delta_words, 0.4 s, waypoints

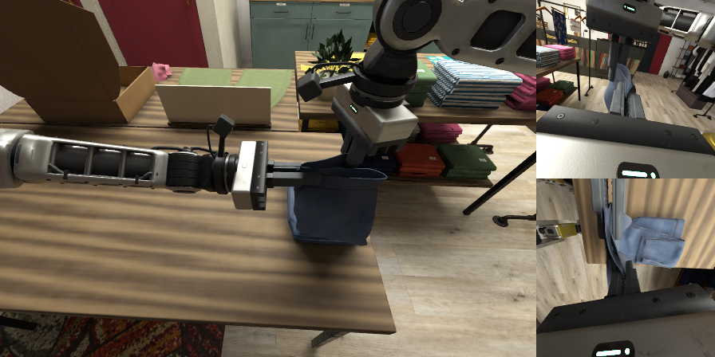R 131 257 257, -1 100 0, -23 0 97, 4. L 71 260 238, 100 -4 -5, -5 4 -100, 6. Base. Head 0 49. Camera 1343, 0 75 66, 100 0 0

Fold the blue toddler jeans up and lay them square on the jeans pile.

R right 2 near 4 cw 6 open 1 L left 1 tipaway 0 close 1 E505499
